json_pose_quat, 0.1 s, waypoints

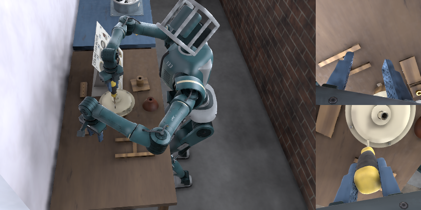R 402 102 291, 0 1 -100, -75 -66 -1, 29. L 455 391 281, 0 -1 -100, 81 -58 1, 46. Base. Camera 221 1126 1371, -3 -64 -76, -100 1 3
{"right": {"position": [0.402, 0.102, 0.291], "rotation": [0.006, -0.911, 0.413, 0.001], "gripper": 0.029}, "left": {"position": [0.455, 0.391, 0.281], "rotation": [0.004, 0.889, 0.458, -0.001], "gripper": 0.046}, "base": [0.000, 0.000, 0.000]}

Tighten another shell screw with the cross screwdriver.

{"right": {"position": [0.387, 0.100, 0.290], "rotation": [0.006, -0.979, 0.202, 0.002], "gripper": 0.000}, "left": {"position": [0.455, 0.390, 0.282]}}
